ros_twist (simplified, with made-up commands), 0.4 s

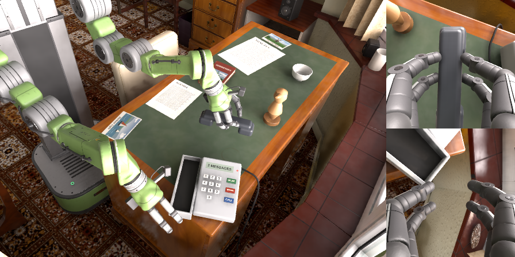R 813 -28 65, 52 24 -82, 85 -16 50, 48, tips 18 -31 146, 18 33 147, -18 33 147, -18 -33 147. L 706 340 135, 36 37 -86, 53 -84 -14, 27, tips 18 21 145, 18 -22 146, -18 -24 146, -18 24 145. Camera 1086 -246 839, -46 48 -75, 67 74 6

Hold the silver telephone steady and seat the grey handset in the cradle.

right_twist: {linear: {x: 0.000, y: 0.000, z: 0.000}, angular: {x: 0.00, y: 0.00, z: 0.00}}
right_gripper: {position: 0.059}
right_thumb: {thumb_x: 0.001, thumb_y: -0.005, thumb_z: 0.002}
right_index: {index_x: 0.000, index_y: 0.000, index_z: 0.000}
right_middle: {middle_x: 0.000, middle_y: 0.000, middle_z: 0.000}
right_ring: {ring_x: 0.000, ring_y: 0.000, ring_z: 0.000}
left_twist: {linear: {x: 0.040, y: -0.187, z: 0.038}, angular: {x: 0.00, y: -0.01, z: -1.20}}
left_gripper: {position: 0.012}
left_thumb: {thumb_x: 0.000, thumb_y: 0.000, thumb_z: 0.002}
left_index: {index_x: 0.000, index_y: 0.000, index_z: 0.000}
left_middle: {middle_x: 0.000, middle_y: 0.000, middle_z: 0.000}
left_ring: {ring_x: 0.000, ring_y: 0.000, ring_z: 0.000}
